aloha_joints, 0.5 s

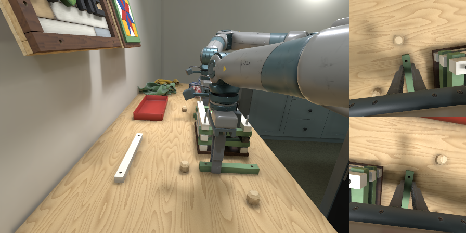R joints 95 44 -105 119 -94 78 -104, 531 -207 815, 3 0 -100, -2 -100 0, 21. L joints 91 42 -99 116 87 -82 72, 539 193 815, 0 0 -100, -2 -100 0, 21. Torso joints 608. Base. Camera 644 652 1127, 2 -94 -35, -100 -3 3
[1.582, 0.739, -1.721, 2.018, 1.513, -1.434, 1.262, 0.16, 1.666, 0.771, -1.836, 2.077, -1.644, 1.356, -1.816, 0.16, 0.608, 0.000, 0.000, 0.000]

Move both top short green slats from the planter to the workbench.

[1.587, 0.740, -1.718, 2.019, 1.520, -1.439, 1.261, 0.31, 1.670, 0.773, -1.833, 2.084, -1.647, 1.357, -1.817, 0.31, 0.608, 0.000, 0.000, 0.000]
